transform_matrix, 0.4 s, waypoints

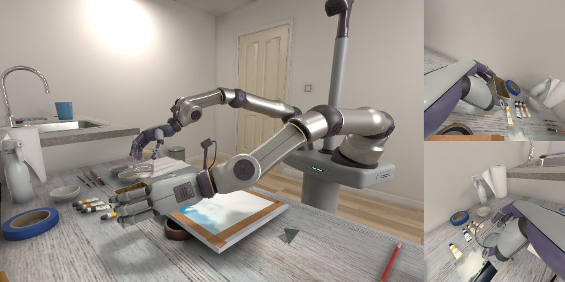R 842 -85 135, 47 50 -73, 74 -67 1, 70, tips 16 9 137, 27 95 138, 5 95 138, -15 90 134. L 878 190 111, 50 -79 -36, -85 -53 -2, 73, tips 21 -23 140, 28 -115 137, 6 -110 138, -17 -112 134. Camera 903 674 337, -39 -90 -21, -92 40 -1
right matrix: 0.484 0.741 0.466 0.842 0.544 -0.671 0.503 -0.085 0.686 0.010 -0.728 0.135; gripper: 0.070; thumb: 0.016 0.009 0.137; index: 0.027 0.095 0.138; middle: 0.005 0.095 0.138; ring: -0.015 0.090 0.134
left matrix: 0.178 -0.849 0.497 0.878 -0.316 -0.527 -0.789 0.190 0.932 -0.016 -0.362 0.111; gripper: 0.073; thumb: 0.021 -0.023 0.140; index: 0.028 -0.115 0.137; middle: 0.006 -0.110 0.138; ring: -0.017 -0.112 0.134

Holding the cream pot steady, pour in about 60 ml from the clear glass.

right matrix: 0.517 0.693 0.502 0.860 0.508 -0.721 0.472 -0.110 0.689 0.011 -0.725 0.087; gripper: 0.055; thumb: 0.020 0.041 0.132; index: 0.026 0.077 0.136; middle: 0.004 0.083 0.136
left matrix: 0.197 -0.819 0.539 0.889 -0.305 -0.573 -0.761 0.188 0.932 -0.015 -0.363 0.072; gripper: 0.058; thumb: 0.022 -0.040 0.138; index: 0.027 -0.110 0.138; middle: 0.005 -0.102 0.138; ring: -0.018 -0.112 0.134
